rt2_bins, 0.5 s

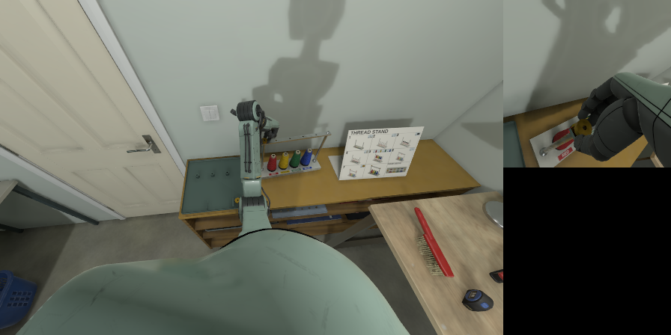R 670 218 283, 1 0 -100, 93 -36 0, 25, tips 19 32 148, 32 76 150, 8 77 150, -13 51 68. Base. Head 24 54. Camera 97 30 865, 54 24 -81, 41 -91 0

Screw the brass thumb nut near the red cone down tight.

0 128 128 128 128 129 130 163 128 120 128 128 138 128 128 136 128 128 126 132 128 128 128 128 128
